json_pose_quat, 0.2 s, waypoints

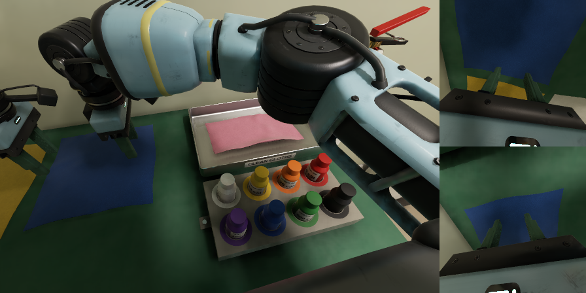R 548 111 62, 0 0 -100, -100 0 0, 49. L 546 289 63, 0 0 -100, -100 0 0, 49. Base. Head -14 50. Camera 222 -18 393, 62 -15 -77, -24 -97 0
{"right": {"position": [0.548, 0.111, 0.062], "rotation": [0.002, 0.708, -0.707, -0.002], "gripper": 0.049}, "left": {"position": [0.546, 0.289, 0.063], "rotation": [0.001, -0.706, 0.708, 0.000], "gripper": 0.049}, "base": [0.000, 0.000, 0.000], "head": [-0.242, 0.874]}

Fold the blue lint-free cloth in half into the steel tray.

{"right": {"position": [0.549, 0.109, 0.047], "rotation": [0.001, 0.704, -0.710, -0.002]}, "left": {"position": [0.548, 0.287, 0.047], "rotation": [0.001, -0.703, 0.711, 0.000]}}
